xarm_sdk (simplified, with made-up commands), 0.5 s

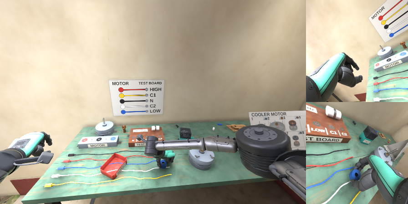R 558 -107 845, 0 0 -100, 64 -77 0, 29, tips 15 23 124, 24 67 125, 6 68 125, -10 41 57, -21 40 52. L 516 378 1030, 55 14 -82, -79 -21 -57, 9, tips 15 -29 125, 15 -63 125, 6 -44 74, -10 -40 66, -21 -39 60. Base. Camera 136 -8 1368, 93 -9 -37, -9 -100 1
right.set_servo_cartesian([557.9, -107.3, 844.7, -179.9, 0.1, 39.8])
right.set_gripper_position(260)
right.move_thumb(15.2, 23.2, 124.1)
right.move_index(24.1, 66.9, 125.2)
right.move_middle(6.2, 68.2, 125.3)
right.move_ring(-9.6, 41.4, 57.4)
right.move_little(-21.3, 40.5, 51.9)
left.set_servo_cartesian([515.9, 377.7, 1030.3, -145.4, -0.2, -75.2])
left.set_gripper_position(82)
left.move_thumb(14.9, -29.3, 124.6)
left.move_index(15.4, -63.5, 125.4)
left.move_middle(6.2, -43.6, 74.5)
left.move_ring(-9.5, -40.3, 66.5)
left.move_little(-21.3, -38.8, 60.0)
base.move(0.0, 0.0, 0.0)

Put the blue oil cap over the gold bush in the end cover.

right.set_servo_cartesian([557.5, -116.3, 907.9, -179.9, 0.1, 39.9])
right.set_gripper_position(126)
right.move_thumb(16.2, 39.5, 120.0)
right.move_index(23.0, 59.9, 123.4)
right.move_middle(6.4, 59.3, 122.2)
right.move_ring(-10.2, 41.9, 56.4)
right.move_little(-21.4, 41.8, 50.6)
left.set_gripper_position(83)
left.move_thumb(14.9, -29.1, 124.6)
left.move_index(14.9, -63.4, 125.5)
left.move_middle(6.1, -43.4, 73.6)
left.move_ring(-9.5, -40.3, 66.0)
left.move_little(-21.1, -38.7, 59.9)
